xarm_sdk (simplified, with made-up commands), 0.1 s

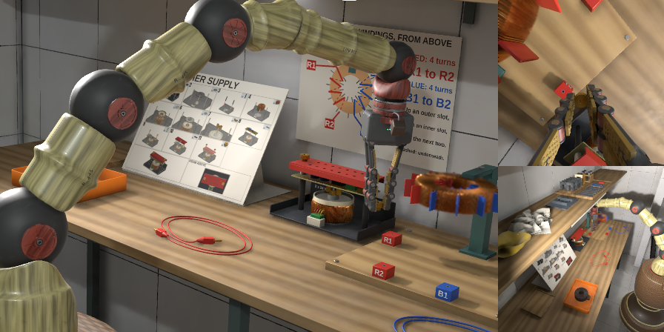R 741 -202 113, -1 1 -100, -72 69 1, 19. Base. Camera -681 -994 585, 76 60 -25, 63 -77 6
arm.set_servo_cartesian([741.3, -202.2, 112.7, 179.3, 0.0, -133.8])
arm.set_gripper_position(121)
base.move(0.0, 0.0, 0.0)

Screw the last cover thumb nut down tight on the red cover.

arm.set_servo_cartesian([777.6, -223.8, 134.7, 179.6, 0.3, -107.9])
arm.set_gripper_position(63)
base.move(-0.1, -0.1, 0.0)
